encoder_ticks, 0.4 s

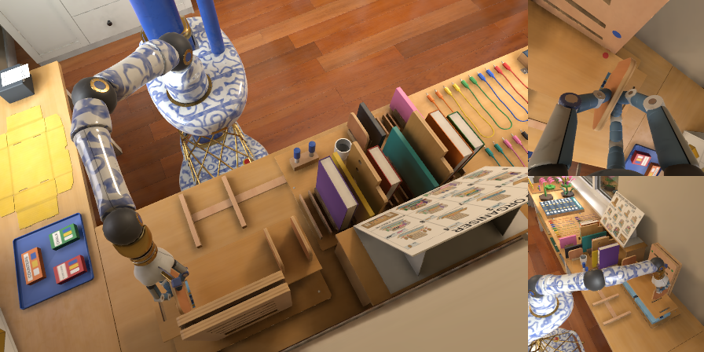R joints 50 60 61 63 128 -59 -89, 699 -232 239, 39 -2 -92, 2 -100 3, 4, tips 0 -15 145, 6 4 143, -6 4 142. Torso joints 520. Base. Camera 926 3 1129, -42 9 -90, 39 92 -9
2619,2729,2745,2763,3504,1377,1036,4,0,-15,145,6,4,143,-6,4,142,520,0,0,2048

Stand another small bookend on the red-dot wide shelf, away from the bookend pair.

2620,2737,2742,2769,3504,1378,1038,6,0,9,129,0,-13,134,-1,-11,135,520,0,0,2048
